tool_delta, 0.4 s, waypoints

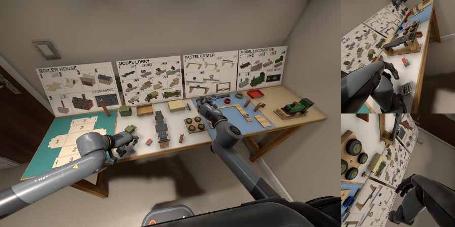R 198 434 464, 38 19 91, -90 -16 41, 50, tips 17 14 124, 27 80 124, 6 80 124, -13 40 67. L -212 578 287, 0 100 0, -51 0 -86, 23, tips 17 -19 107, 26 -73 109, 6 -44 75, -13 -40 67. Base. Camera 608, 0 74 67, 100 0 0

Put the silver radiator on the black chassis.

R500500500500500500500t500500500i500500500m500500500r500500500 L501500532495501499499t500500500i500500500m500501500r500500500 B500500500
